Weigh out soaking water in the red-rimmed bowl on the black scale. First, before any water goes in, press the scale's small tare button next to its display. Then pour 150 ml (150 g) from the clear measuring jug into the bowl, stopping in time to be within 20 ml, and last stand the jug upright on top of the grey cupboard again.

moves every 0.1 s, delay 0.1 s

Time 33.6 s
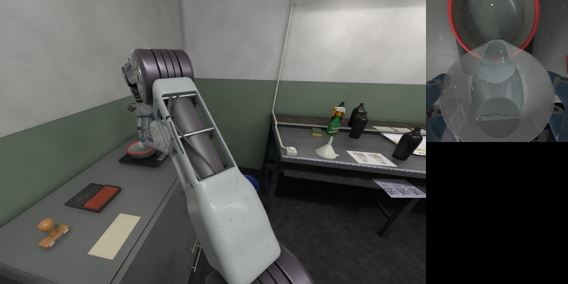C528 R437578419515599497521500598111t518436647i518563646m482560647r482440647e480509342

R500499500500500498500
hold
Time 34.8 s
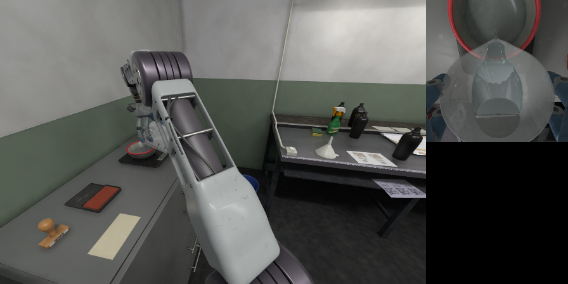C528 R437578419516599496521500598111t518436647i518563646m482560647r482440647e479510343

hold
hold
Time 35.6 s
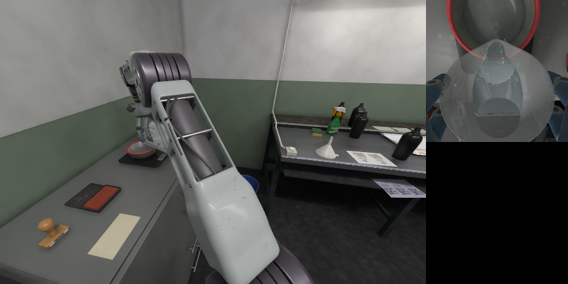C528 R437578419518598497521500598111t518436647i518563646m482560647r482440647e478511343

R500499500499500499500
R501499499500500501500
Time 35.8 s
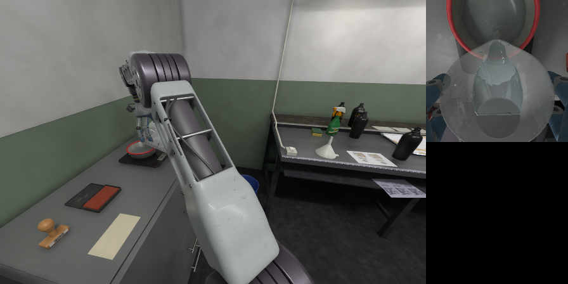C528 R436578419518598496521500598111t518436647i518563646m482560647r482440647e478511343

R503499499501500504500
R506499498502500508500
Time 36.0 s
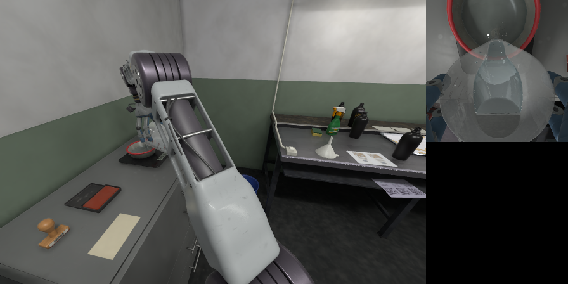C528 R437578419516599497521500598111t518436647i518562646m482560647r482440647e478511343

R508499498502500510500
R509497498502500512500
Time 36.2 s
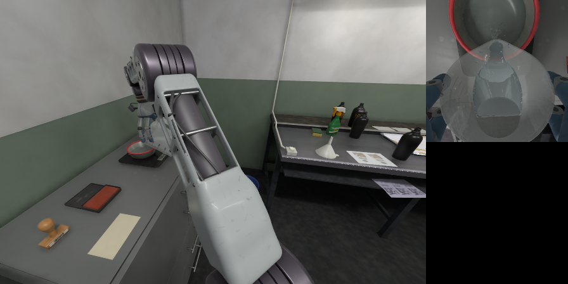C528 R438579419509600498521500598111t518436647i518563646m482560647r482440647e481507341

R510497498503500513500
R512494498503500513500
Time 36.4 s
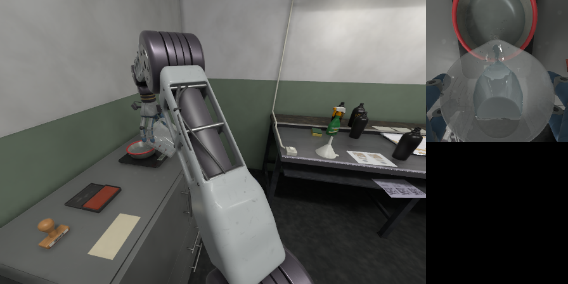C528 R439578419500600500521500598111t518436647i518562646m482560647r482440647e486502339

R511490497503500512500
R510489494503500513500
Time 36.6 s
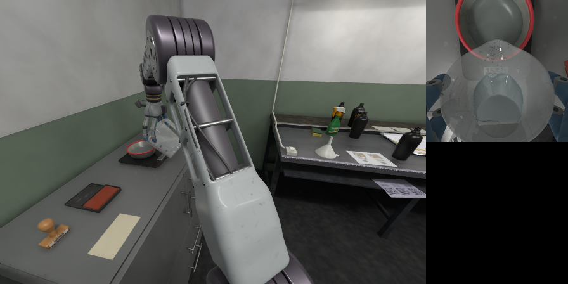C528 R442577418490599502521500598111t518436647i518563646m482560647r482440647e491498335

R508488489503500514500
R505490483503500514500
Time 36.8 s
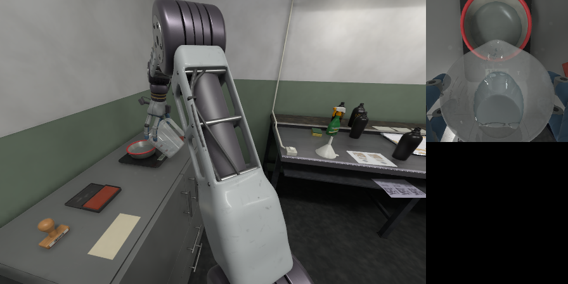C528 R443575417480598505521500598111t518436647i518563646m482560647r482440647e495493332

R502492477503500514500
R501493473503500514500
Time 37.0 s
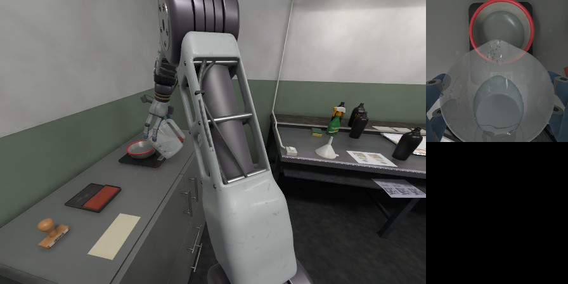C528 R444573413469595507521500598111t518436647i518562646m482560647r482440647e500489327

R501493471503500514500
R500495468503500515500
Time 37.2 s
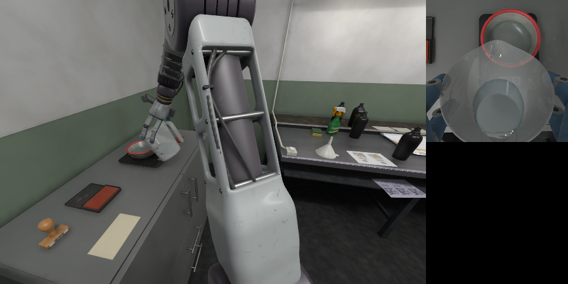C528 R443572407459591509521499598111t518436647i518562646m482560647r482440647e504484321

R499497466503500515500
R499500463502500515500
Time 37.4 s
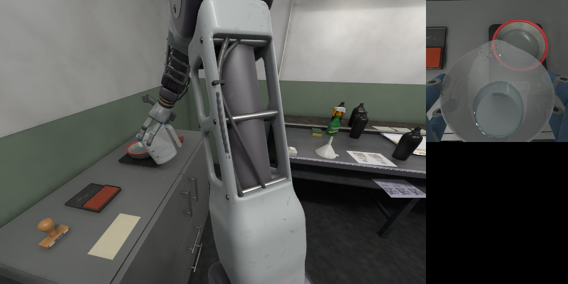C528 R443571400449585511521499598111t518436647i518562646m482560647r482440647e508481314

R499501460502500515500
R499503457503500515500
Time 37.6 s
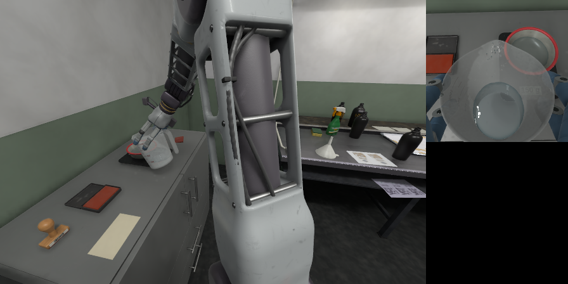C528 R443571392439578513521500598111t518436647i518562646m482560647r482440647e511478307

R498505455503500515500
R498508454503500514500
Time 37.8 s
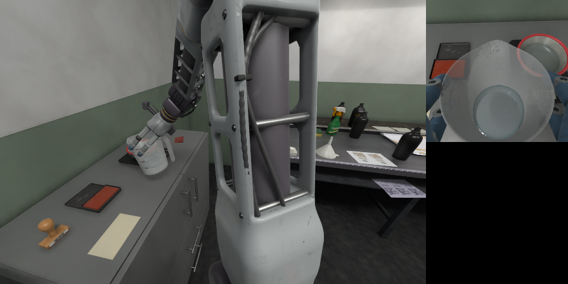C528 R442572383431571515521500598111t518436647i518562646m482560647r482440647e514476301

R498510456503500514500
R499517470502500510500
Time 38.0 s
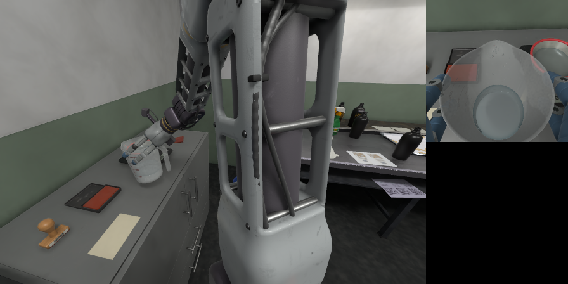C528 R441573373424563517521500598111t518436647i518562646m482560647r482440647e516474295

R499523486
R499521496500499501500t501526502i499457499m499457498r499543498
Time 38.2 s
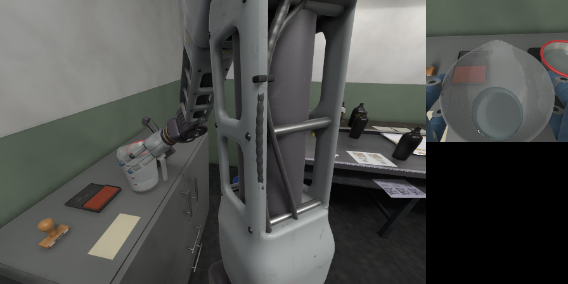C528 R441578367420558518522500598111t518436647i518562646m482560647r482440647e517474293

R500514499
R501509500
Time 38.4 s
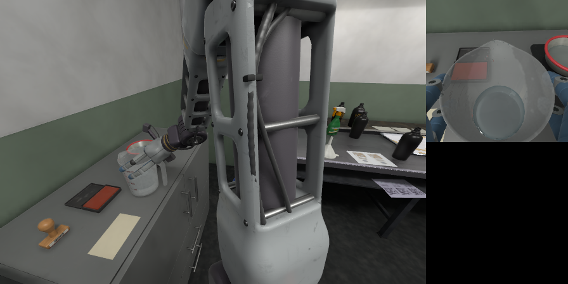C528 R441582367420557517521500598111t519436647i518563646m482560647r482440647e515475297

R501507500
R500504500500500501500
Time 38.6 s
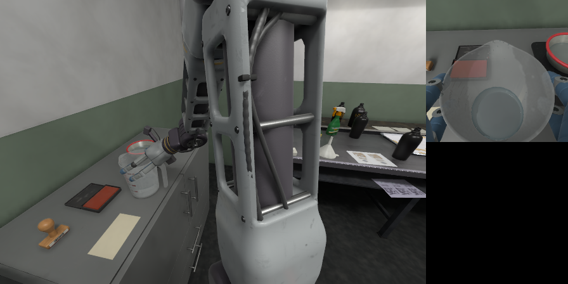C528 R441584367420557517521500598111t519436647i518563646m482560647r482440647e514475299

hold
hold
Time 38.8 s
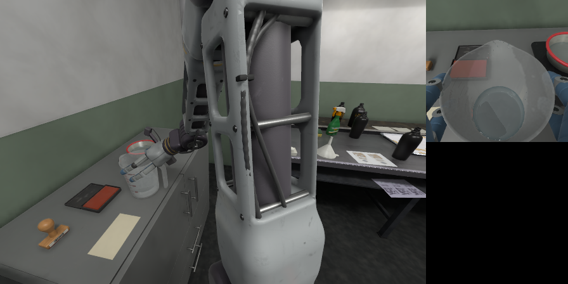C528 R441584367419556517521500598111t519436647i518563646m482560647r482440647e514475300

hold
hold
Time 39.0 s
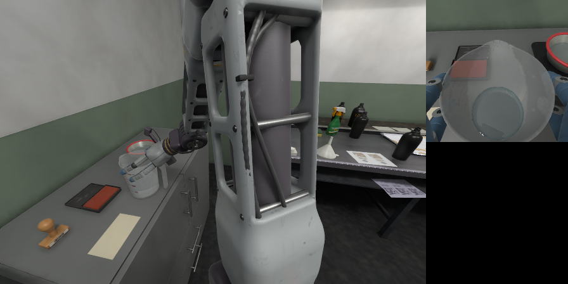C528 R441584367419556517521500598111t519436647i518563646m482560647r482440647e514475300

hold
hold
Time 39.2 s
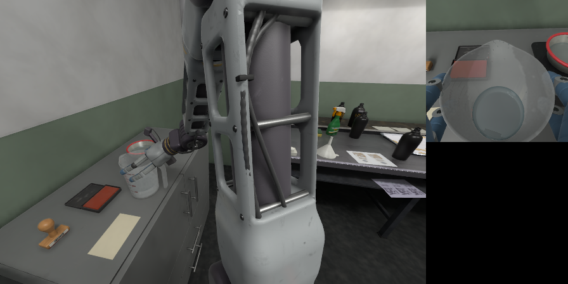C528 R441584367419556517521500598111t519436647i518563646m482560647r482440647e514475300

hold
hold
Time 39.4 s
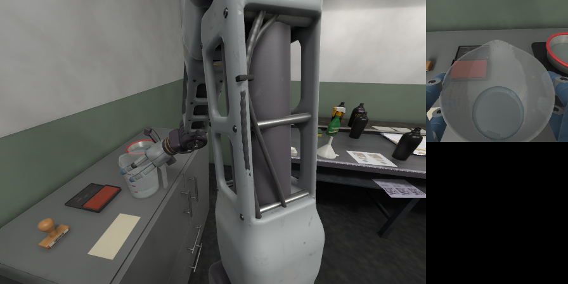C528 R441584367419556517521500598111t519436647i518563646m482560647r482440647e514475300

hold
hold
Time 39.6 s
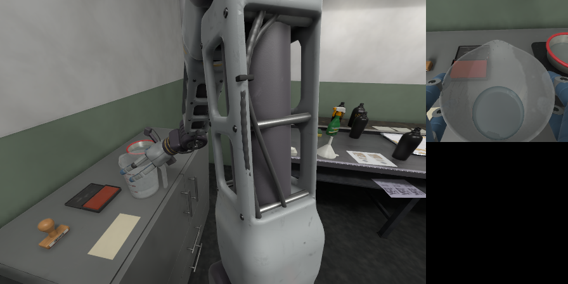C528 R441584367419556517521500598111t519436647i518563646m482560647r482440647e514475300

hold
hold
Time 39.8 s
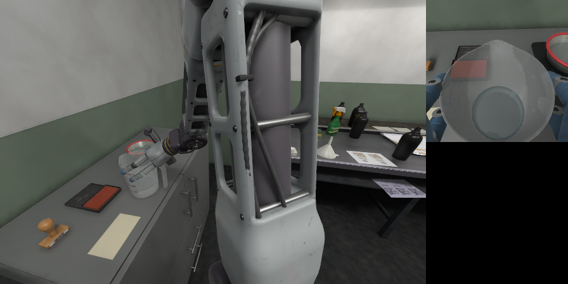C528 R441584367419556517521500598111t519436647i518563646m482560647r482440647e514475300

hold
hold
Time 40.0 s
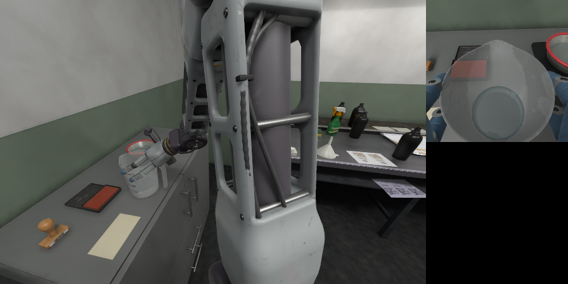C528 R441584367419556517521500598111t519436647i518563646m482560647r482440647e514475300

Rt500522502i500463500m500463499r500537499
Rt500509502i500484502m500485502r500516502
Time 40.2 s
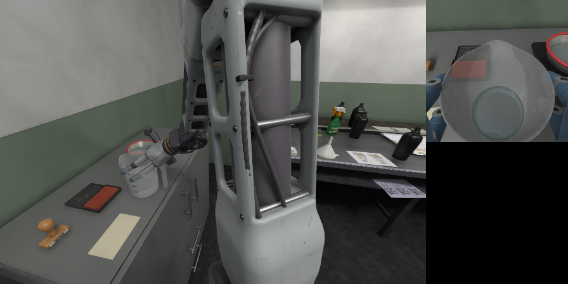C528 R441584367419556517521500598111t519436647i518563646m482560647r482440647e514475300

Rt500499500i500500501m500500501r500500501
Ri500501500m500501500r500499500
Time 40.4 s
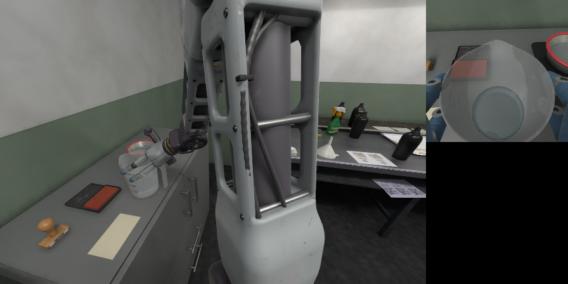C528 R441584367419556517521500598112t519435647i518563646m482560647r482440647e514475300

hold
Rt500500501i500499500m500501500r500499500
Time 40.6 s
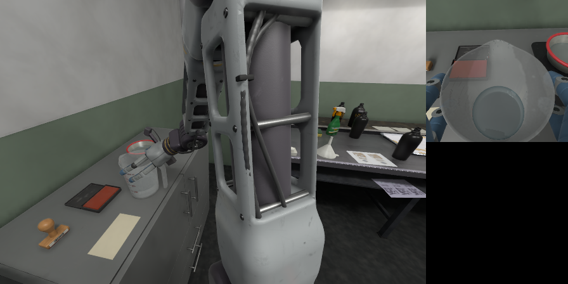C528 R441584367419557517521500598116t519433647i518566646m482562647r482438647e514475300

Rt500498500i500501500m500501500r500498500
Rt500495500i500505501m500507500r500493500
